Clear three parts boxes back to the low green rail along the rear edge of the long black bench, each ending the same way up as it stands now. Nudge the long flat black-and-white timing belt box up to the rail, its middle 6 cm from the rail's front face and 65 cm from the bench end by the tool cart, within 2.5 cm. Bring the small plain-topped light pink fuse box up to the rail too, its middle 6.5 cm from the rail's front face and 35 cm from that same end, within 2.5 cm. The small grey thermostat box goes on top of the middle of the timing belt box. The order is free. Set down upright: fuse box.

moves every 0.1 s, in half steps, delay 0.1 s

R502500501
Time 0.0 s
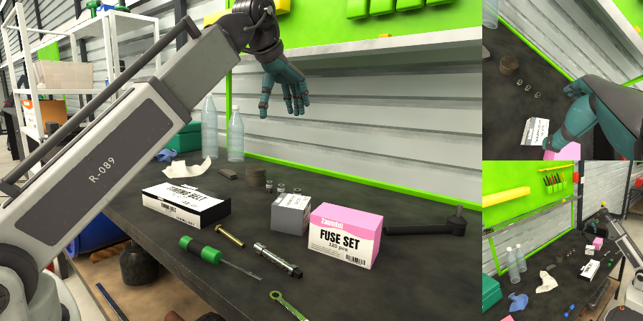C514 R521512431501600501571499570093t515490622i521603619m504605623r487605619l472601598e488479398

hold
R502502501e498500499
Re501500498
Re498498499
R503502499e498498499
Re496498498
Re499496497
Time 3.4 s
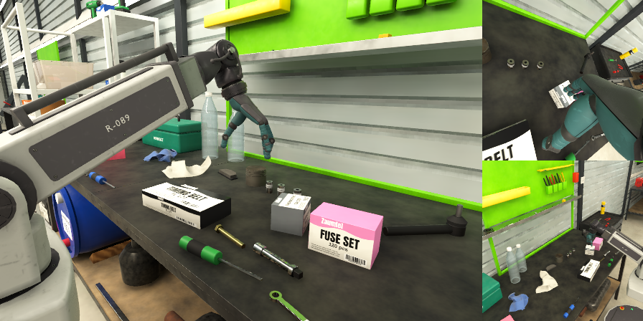C514 R499538436475597499597525495093t515490622i521603619m504605623r487605619l472602598e471491415

R449566512503562520500
R452562511504560518500
R460552508502550517500
R468542506504540513500
R479528505504528509500
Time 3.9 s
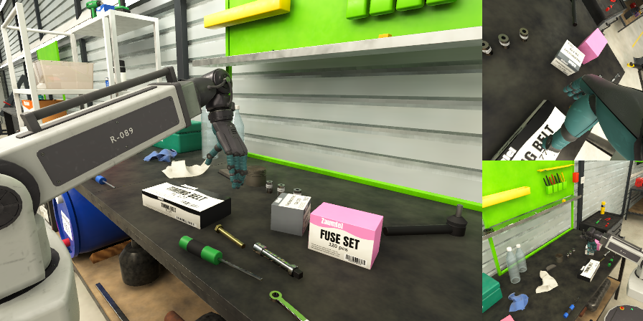C514 R485554439464591518575540448093t515490622i521603619m504605623r487605619l472602598e467504422

R487516503502518505500
hold
hold
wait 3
R504500500
hold
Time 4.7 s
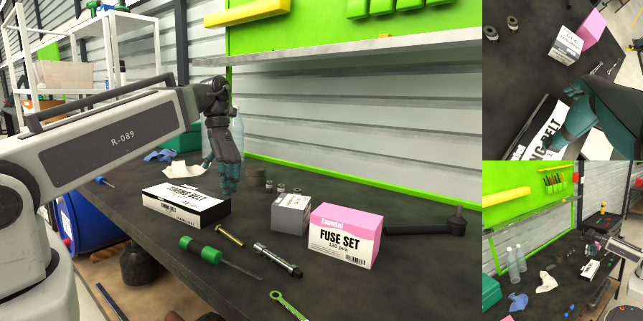C514 R482557440463590524568543441093t515490622i521603619m504605623r487605619l472602598e466507422

hold
hold
R505522503502502501500
R509544505503504499500
R507554504
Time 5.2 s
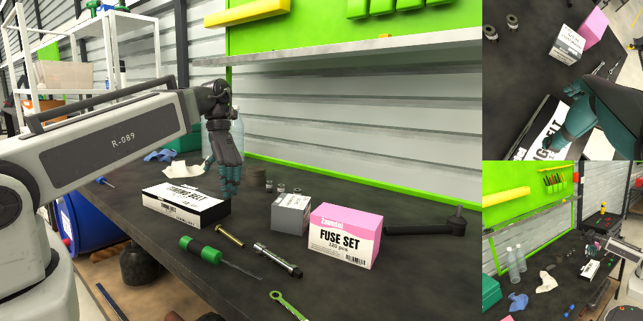C514 R483562441463590525567544440093t515490622i521603619m504605623r487605619l472602598e467511422

R500552504
R494546508
R488534510
R488518510
R490506511
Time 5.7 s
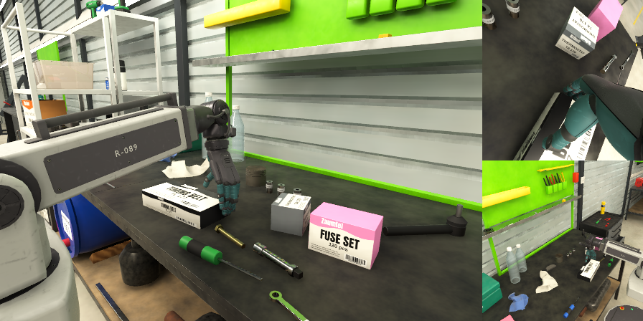C514 R481573443464590525567544440093t515490622i521603619m504605623r487605619l472602598e464519423

R493500510
R493500510
R492500512500496500500
R491500513501494503500
R488500519501494503500
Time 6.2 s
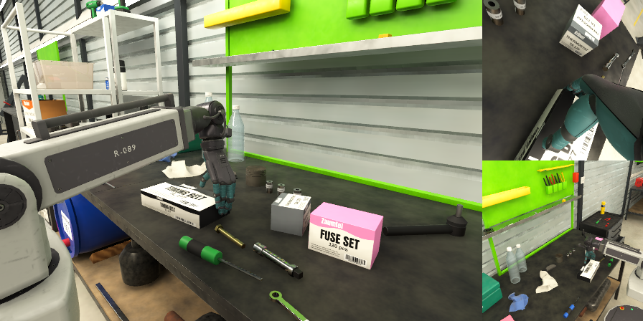C514 R478573446463590524568544442093t515490622i521604619m504606623r487606619l472602598e462519426

R482500527501492503500m500498500
R475498536501490503500
R470498541501486503500
R465500543503484504500m500498501
R466500541504486502500
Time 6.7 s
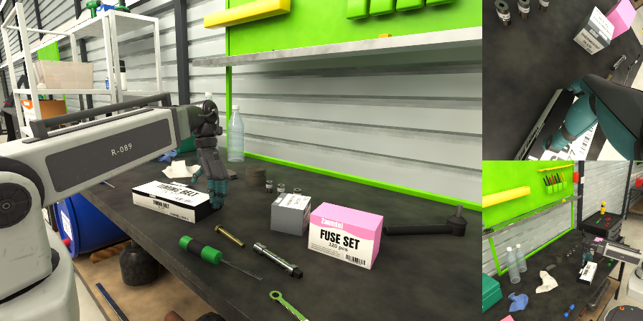C514 R470573455459589521573546450093t515490622i521604619m504606622r487606619l472602598e457519433

R471498535502488501500
R478500525502490501500m500497501
R489500512
hold
hold
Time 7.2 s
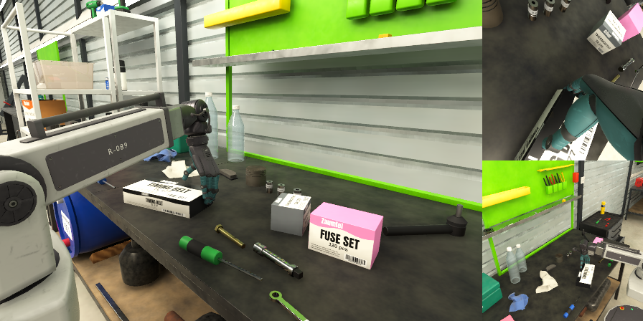C514 R465572461457589518577546456093t515490622i521604619m504605623r487606619l472602598e453519438

Rm500498500
hold
hold
R503496499
R512478495
R524456488m500501500
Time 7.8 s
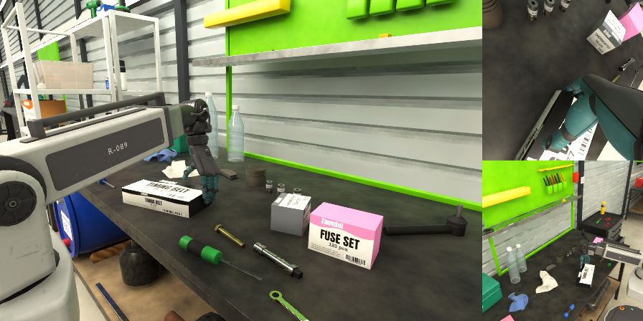C514 R465570460457588519577547456093t515490622i521604619m504603623r487606619l472602598e454517437

R541446478499498497500
R558446471496498491500
R571458462493496487500
R581474456490496484500
R585482454490496479500
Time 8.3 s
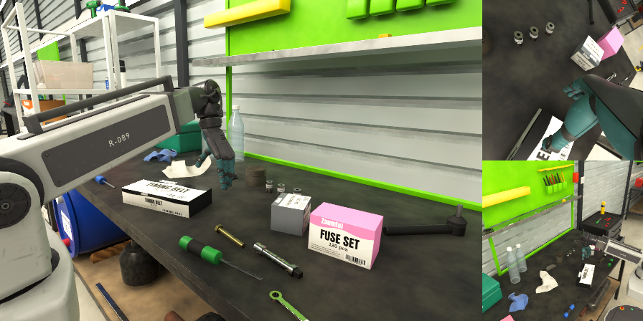C514 R479559453463592515581539456093t515490622i521604619m504604623r487606619l472602598e461508434

R585486454490496479500m500501500
R583490453490496479500
R586492452490496479500
R586494452490496479500
R586498452493496478500
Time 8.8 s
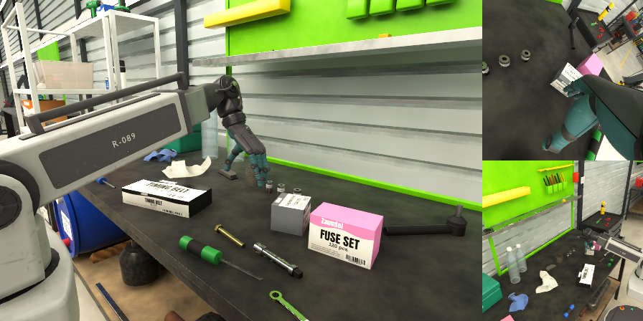C514 R506555439483598505588518457093t515490622i521604619m504605623r487606619l472602598e474507425

R586504452495496479500
R586508452494496481500
R576512458495496484500
R566516464496496487500
R547516475
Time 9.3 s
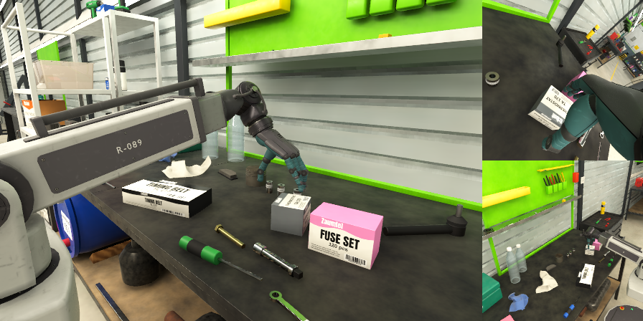C514 R527557427497600500592503460093t515490622i521604619m504605623r487606619l472602598e484512417

R528512485498500495500
R514508494
R505504498
hold
hold
hold
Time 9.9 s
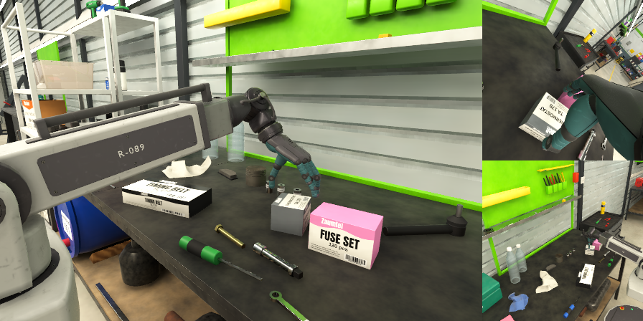C514 R531559425500600500592500460093t515490622i521604619m504605623r487606619l472602598e487513416

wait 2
R500502500
hold
R502500501
hold
R502504501
R500520500
R499536502
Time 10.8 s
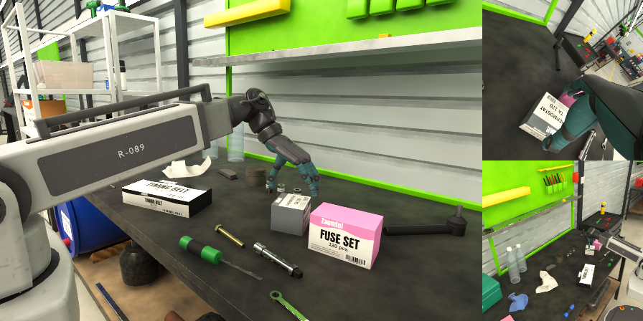C514 R531559425500600500592500460093t515490622i521604619m504605623r487606619l472602598e486514416

R499542502
R500540500
R502532501
R502522501
R502510501
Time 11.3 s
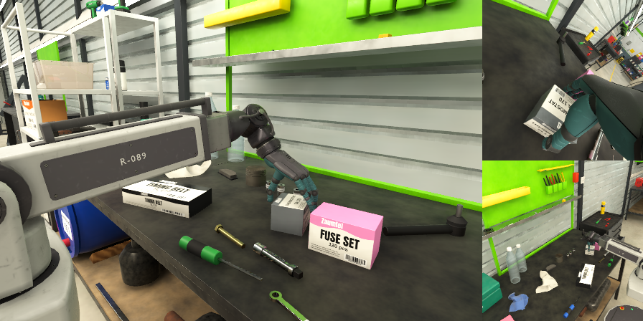C514 R530570425500600500592500460093t515490622i521604619m504605623r487606619l472602598e486523416

hold
hold
Rt500502500i500498501m500498500r500498500l500499501
R501502498t500506500i500495502m500495500r500495500l500497502
Rt500509500i500493502m500491500r500492500l500494503
R502502501t500510500i499500500m500490500r500490500l500493504
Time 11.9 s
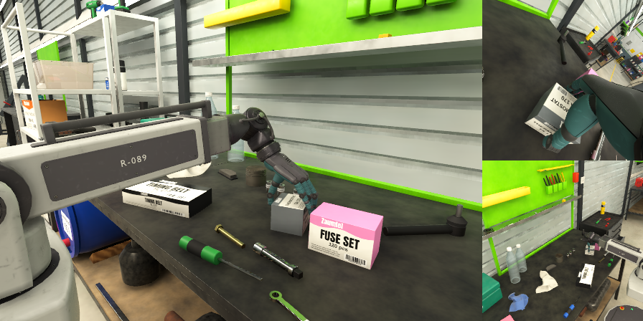C514 R530570425500600500592500460090t515495622i521600620m504600623r488601620l472598600e486523415

Rt500511500i500502500m500489500r500489500l501492504
Rt500511500m500489500r500489500l501493503
Rt500502500i500499500m500502499r500501500l501500500
Rt499508501i500495502m500502500r500502500l500502499
Rt499515500i500493502m501500500r500503500
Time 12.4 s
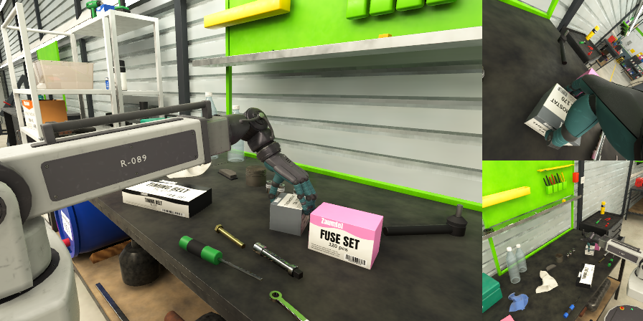C514 R530571425500600500592500460081t516502622i521600620m504594623r487594620l472593603e486523416

Rt500515500i500493502m500497500r500498500
Rt501515500i500492502m500495500l500499500
Ri500491502
Rr500497500l500501500
R502502501t501515500l500504498
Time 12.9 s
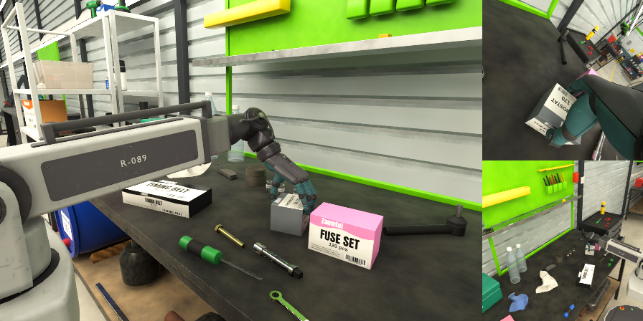C514 R530571425500600500592500460077t515503622i521598621m504593623r487593619l472593602e486523416

hold
Rt501516499i499494501r500496500l500501500
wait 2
R493478505
R478454511
R450450526500498500500
R425458540500496500500
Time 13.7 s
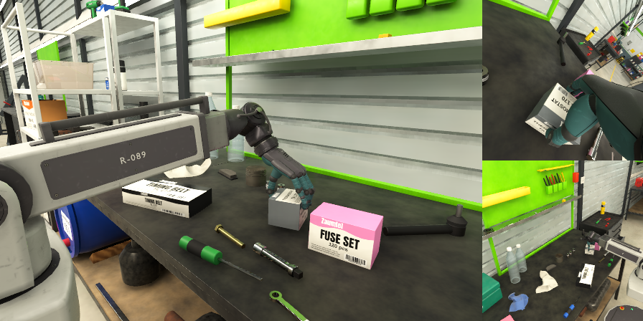C514 R527564427500600500592500460077t516504622i520597621m504593623r487593619l472596602e481517418

R414464545500496500500
R410470548501496503500
R410474548501496503500
R410476548499494502500
R407480549499494502500
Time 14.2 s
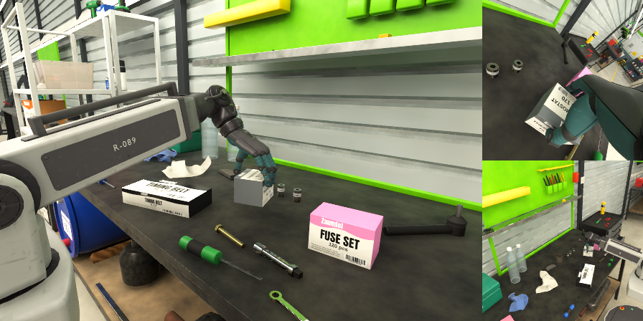C514 R502556439500600500593500464077t516504622i520597621m504593623r487592619l472596602e460511426

R405484548501494503500
R405486548501494503500
R405490548501494503500
R405494548500494500500
R405498545500494500500t499515500i501495502r501497501l500499500
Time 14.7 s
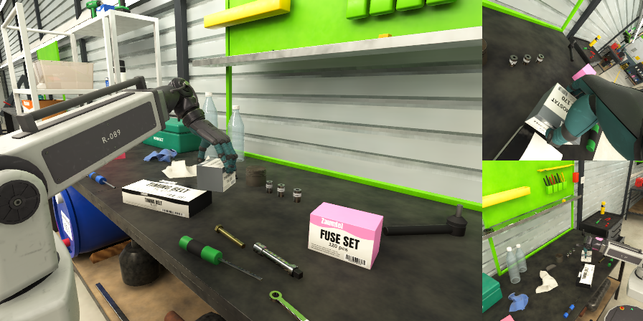C514 R475552452500600500595500469077t516504622i520597621m504593623r487592619l472596602e438509435

R413502543501494503500
R424502538501494503500l500501500
R444502525l500504498
R467502517500498500500
R486502509r500498500l500501500
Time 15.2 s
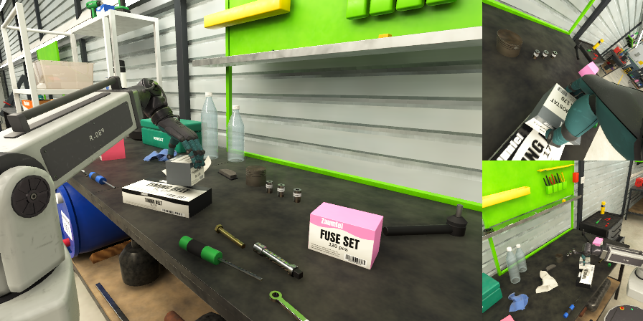C514 R454552461500600500596500473078t516503622i521598621m504593623r488592620l472597601e423509441

hold
hold
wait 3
R504498497
hold
hold
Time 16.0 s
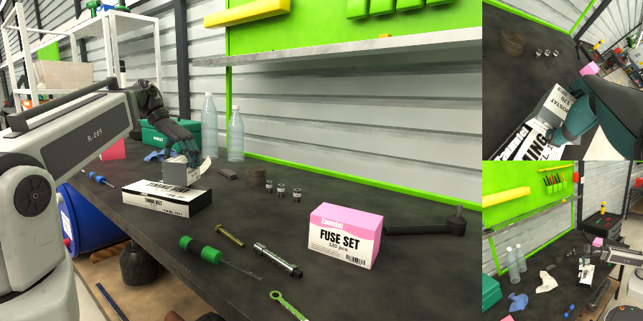C514 R453552461500600500596500474078t515503622i521598621m504593623r488593619l472597601e422509441

hold
R504510502
R504520502
R502520501
R502516501
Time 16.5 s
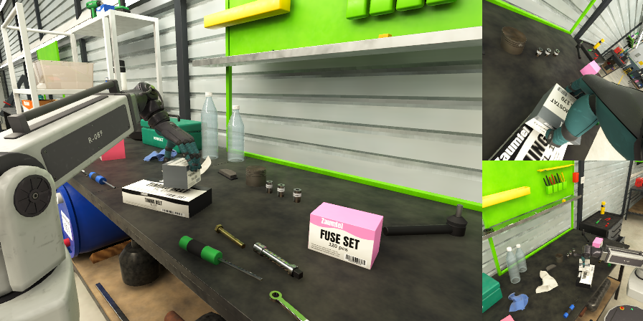C514 R453555462500600500596500474078t515503622i521598621m504593623r488593619l472597601e422511441

R502514501
R503510499t501516499i499495501r500497500l500499500
R503504499
Rl500501500
Rr500497501l500504498
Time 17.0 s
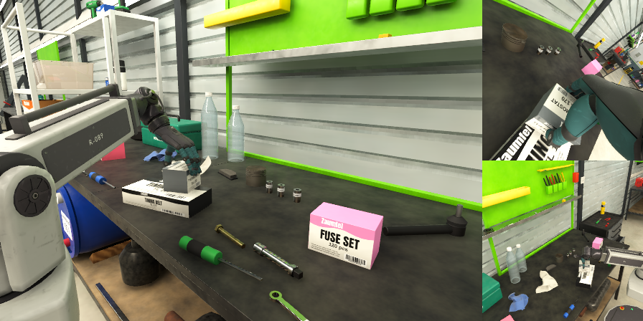C514 R453558462500600500596500474078t516503622i521598621m504593623r487592620l472599600e422513441

hold
Rl500502499
Rt501510501i500502499m500500499r500497500
Rt500493502i500513494m500511496r500503499l499502499
Rt501472495i500526485m500522492r500517494l499506496
Rt500463486i500525483m500530486r501527489l497517486
Rt501470484i500518485m500527485r501530485l498519483
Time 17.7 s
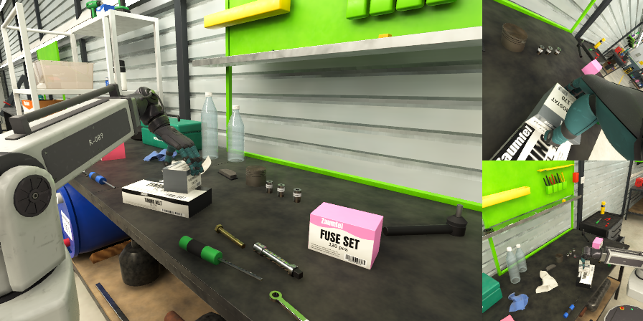C514 R453558462500600500596500474093t516487622i521617612m504608618r487602617l471604597e422513441

Rt498484487r500525485l498517482
Rt498494492i500504495m500508493
Rm500504497l499504495
hold
Ri504499501m500498502r498498502l496499501
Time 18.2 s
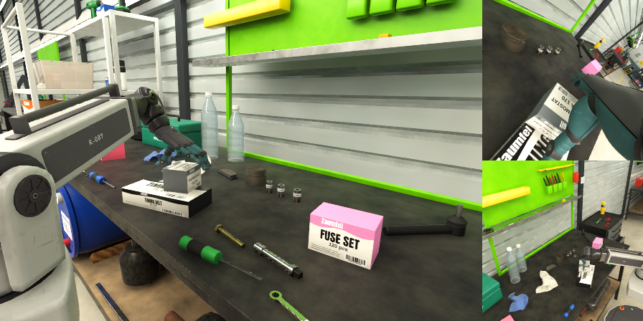C514 R453558462500600500596500474093t515463605i521630599m504632603r487633600l468624577e422513441

Ri504499502m500498503
Ri504499502r499497503l496499502
Rm500498503r500497503l497498503
Ri501501500r500497503l497498503
Ri501502499m500498503r500496503l498499501
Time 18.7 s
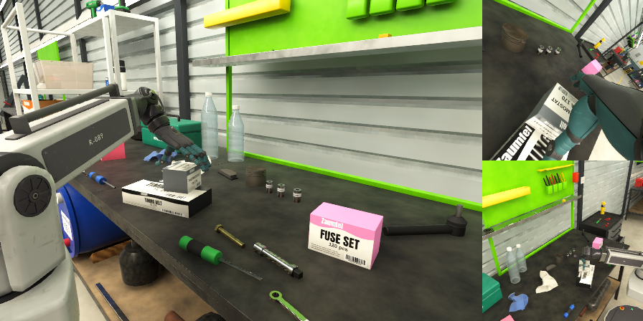C514 R453558462500600500596500474093t515463605i525629601m504629607r486628604l462621580e422513441

Rm500497503r500496503l499501499
Ri500502499m500497503r500496503
Ri500502499m500495503r500496503
Ri500502498m500495503r500496503
Ri500503498m500495503r500496503
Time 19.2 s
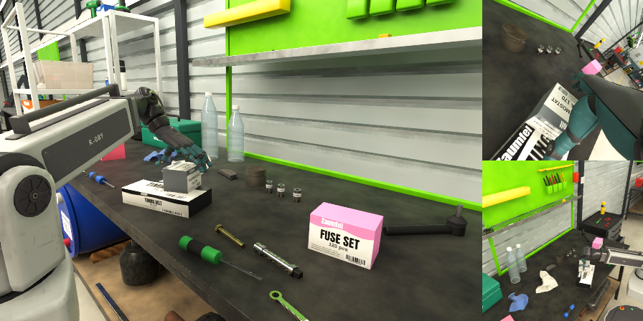C514 R453558462500600500596500474093t515463605i526632599m504624611r486623608l461622579e422513441

Rm500495503r500496503
Rm500495503r501495503
R503490499i500502498m500495503r501495503
R503464499i500503497m500495502r501495503
R493444505503498504500m500495502r500495503
